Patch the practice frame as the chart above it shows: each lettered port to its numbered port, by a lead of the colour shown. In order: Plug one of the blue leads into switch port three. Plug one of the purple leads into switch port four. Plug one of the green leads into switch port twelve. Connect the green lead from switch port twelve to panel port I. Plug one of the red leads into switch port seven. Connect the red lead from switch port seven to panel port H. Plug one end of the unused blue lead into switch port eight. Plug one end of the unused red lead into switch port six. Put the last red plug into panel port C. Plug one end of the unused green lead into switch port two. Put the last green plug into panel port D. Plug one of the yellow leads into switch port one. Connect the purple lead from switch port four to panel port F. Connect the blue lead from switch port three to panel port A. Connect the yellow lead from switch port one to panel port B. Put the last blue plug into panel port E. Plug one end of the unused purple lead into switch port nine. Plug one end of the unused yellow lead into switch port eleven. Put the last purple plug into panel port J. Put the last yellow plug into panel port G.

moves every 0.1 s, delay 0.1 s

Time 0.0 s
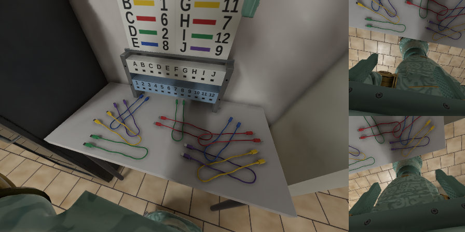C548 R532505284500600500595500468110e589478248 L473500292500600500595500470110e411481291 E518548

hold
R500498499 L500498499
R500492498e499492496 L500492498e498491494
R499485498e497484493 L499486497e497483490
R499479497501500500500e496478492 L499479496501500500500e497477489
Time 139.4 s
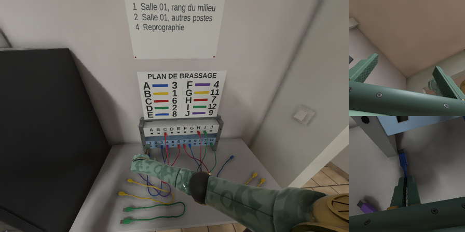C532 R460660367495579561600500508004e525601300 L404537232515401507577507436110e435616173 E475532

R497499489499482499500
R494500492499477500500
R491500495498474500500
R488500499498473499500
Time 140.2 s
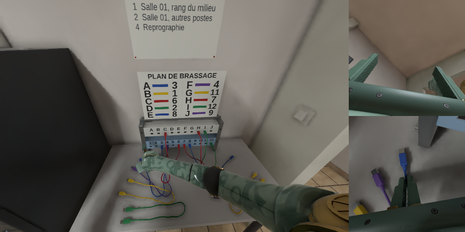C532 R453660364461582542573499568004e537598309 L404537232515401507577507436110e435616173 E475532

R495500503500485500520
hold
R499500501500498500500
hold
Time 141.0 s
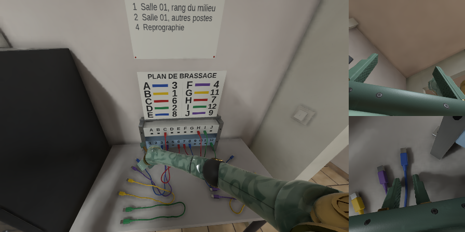C532 R451659365454582534560500580024e538595312 L404537232515401507577507436110e435616173 E475532

R500481496
R500487498
R500495499
hold
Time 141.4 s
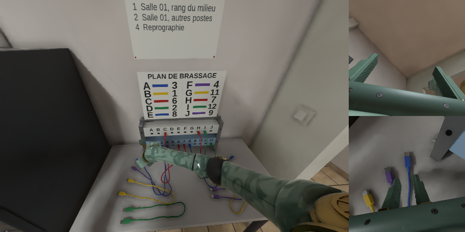C532 R451653364454582534560500580024e540595313 L404537232515401507577507436110e435616173 E475532

hold
R500488497
R500475491500499500500
R501470474500498499500
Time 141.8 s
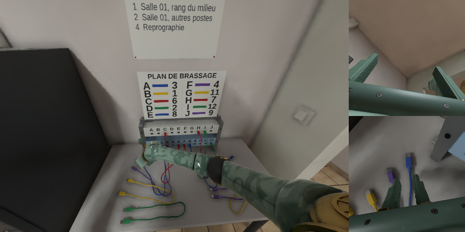C532 R451649363454582534560500580024e541595313 L404537232515401507577507436110e435616173 E475532

R502474456499495499500e519503501
R502485444499489499500e520505498
R502497438499482498500
R502505435498478497500
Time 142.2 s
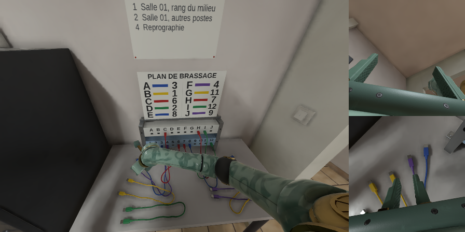C532 R451641341451583527547499588024e550597313 L404537232515401507577507436110e435616173 E475532

R502508435498476497500
R501509435499475497500
R501511436499475497500
R500515439499476497500
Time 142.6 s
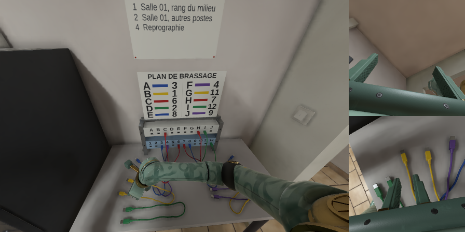C532 R452644314449585508513499599024e553600310 L404537232515401507577507436110e435616173 E475532

R499519446499478497500
R499520464499484498500
R500519483499491499500
R500513494500496500500
